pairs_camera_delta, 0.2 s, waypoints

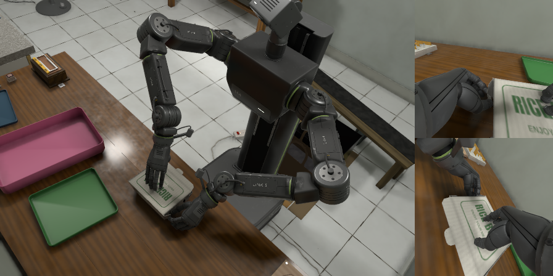R -145 119 1096, -8 62 78, -19 76 -63, 53, tips 13 25 105, 17 84 106, 3 96 104, -11 96 101, -25 91 84. L -106 243 1045, -73 25 63, 30 -72 63, 13, tips 13 -26 104, 18 -52 105, 3 -52 105, -11 -52 102, -23 -53 92. Base. Camera 994, 9 -64 -76

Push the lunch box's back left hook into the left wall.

R: position x=+0 y=+1 z=+1 rotation rx=+0.1 ry=+0.0 rz=-0.1 grip=+1 thumb thumb_x=+0 thumb_y=-1 thumb_z=+0 index index_x=+3 index_y=+2 index_z=-1 middle middle_x=+0 middle_y=+1 middle_z=+0 ring ring_x=+0 ring_y=+0 ring_z=+0 little little_x=+0 little_y=+0 little_z=+0 | L: position x=+0 y=+0 z=+0 rotation rx=-0.1 ry=+1.3 rz=+1.6 grip=+1 thumb thumb_x=+0 thumb_y=+0 thumb_z=+0 index index_x=+0 index_y=+0 index_z=+0 middle middle_x=+0 middle_y=+0 middle_z=+0 ring ring_x=+0 ring_y=+0 ring_z=+0 little little_x=+0 little_y=+0 little_z=+0
